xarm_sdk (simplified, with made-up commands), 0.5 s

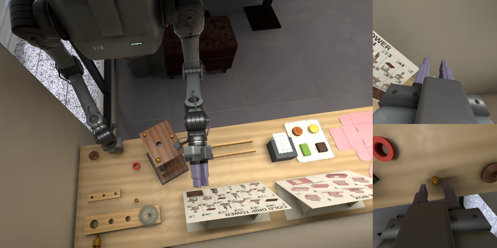R 266 -167 53, 1 0 -100, 0 -100 0, 38. L 570 212 447, 96 -7 -28, 13 -76 63, 26. Base. Camera 683 144 1164, -42 7 -90, 15 99 0
right.set_servo_cartesian([266.5, -167.2, 52.6, -180.0, -0.3, -0.1])
right.set_gripper_position(344)
left.set_servo_cartesian([570.3, 212.4, 446.6, 113.7, -46.1, 68.3])
left.set_gripper_position(235)
base.move(0.0, 0.0, 0.0)

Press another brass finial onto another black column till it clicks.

right.set_servo_cartesian([267.6, -166.9, 19.6, -180.0, -0.3, -0.1])
left.set_servo_cartesian([570.4, 212.2, 446.7, 113.7, -46.1, 68.3])
base.move(0.0, 0.1, 0.0)
